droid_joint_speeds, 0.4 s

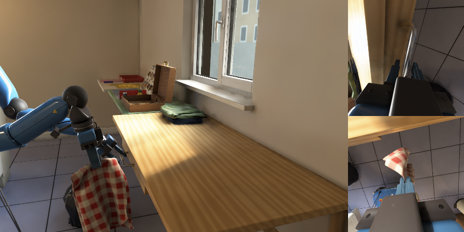R joints 18 17 106 3 -111 -16, 535 -352 891, 21 -1 -98, -2 -100 1, 4. L joints -20 21 60 -23 -39 -58, 678 53 729, 71 0 -71, -71 0 -71, 34. Torso joints 640. Base. Camera 486 -1208 1264, 33 91 -25, 94 -34 2

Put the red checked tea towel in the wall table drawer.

[0.00, -0.01, 0.00, 0.00, 0.00, 0.00, 0.93, 0.01, 0.10, -0.23, -0.05, 0.12, 0.06, 0.64, 0.000, 0.000, 0.000, 0.000]
